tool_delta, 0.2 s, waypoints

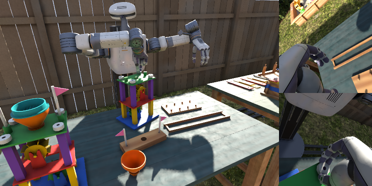R -16 256 926, 0 100 0, 18 0 98, 20, tips 11 29 124, 24 62 125, 7 66 125, -10 42 57, -22 41 51. L 356 227 980, 0 100 0, -39 0 92, 60, tips 15 -9 124, 24 -84 125, 6 -84 125, -10 -40 66, -22 -40 59. Base. Camera 529, -1 40 92, 100 4 0

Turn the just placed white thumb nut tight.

R499500502500499513485t509527490i498489497m499486495r500501499l500500500 L500499500500500500499t500500500i500499500m500500500r500500499l500500500 B500500500
